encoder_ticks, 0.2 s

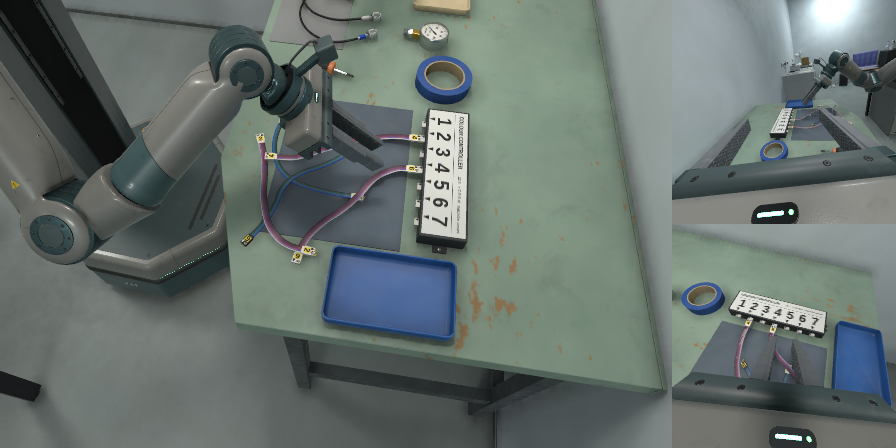R joints 34 30 -26 115 -149 86 26, 706 -223 906, 67 17 -72, 21 -98 -4, 28. L joints 36 20 9 90 94 -91 127, 684 211 1049, 29 -95 -15, -96 -28 -3, 128. Torso joints 694. Camera 735 -687 1498, -9 48 -87, 98 21 2
2433,2395,1754,3355,349,3026,2345,28,2456,2279,2153,3074,3112,1015,3494,128,694

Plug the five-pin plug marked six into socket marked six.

2450,2313,1691,3287,211,3037,2405,29,2456,2279,2154,3074,3113,1015,3494,128,694
